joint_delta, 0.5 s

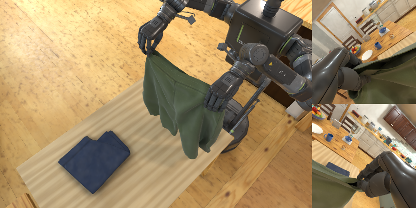R joints -64 144 100 82 65 -77 46, 613 -185 1313, 34 0 -94, 94 0 34, 0, tips 16 37 124, 22 51 126, 4 47 126, -12 47 122, -27 49 110. L joints 106 29 -68 85 54 -85 50, 612 131 1283, 34 0 -94, -94 0 -34, 0, tips 16 -40 125, 21 -54 126, 3 -49 126, -12 -47 121, -28 -49 109. Torso joints 321. Base. Camera 1039 311 1965, -36 -39 -85, -72 69 -1

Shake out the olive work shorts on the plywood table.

R542360425640522634515500t505540476i495473486m501487492r500500500l500500500 L496475485567446482583500t505456473i497527486m503514492r500499500l500500500 B500500500
